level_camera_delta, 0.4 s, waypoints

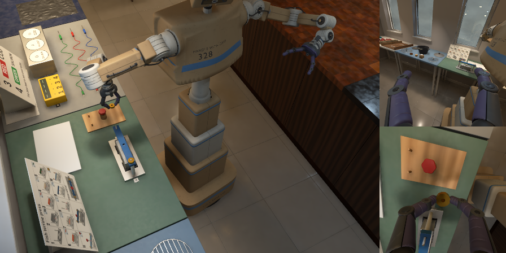R -379 1384 1244, 0 100 0, 82 0 57, 22, tips 0 -19 146, 0 20 146. L 545 1079 1264, -69 14 -71, -72 -19 66, 126, tips 0 75 146, 0 -74 147. Base. Camera 1528, 2 78 62, 100 -3 0

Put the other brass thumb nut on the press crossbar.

R512482466500422500485t500514495i500480492 L500500500 B500500500
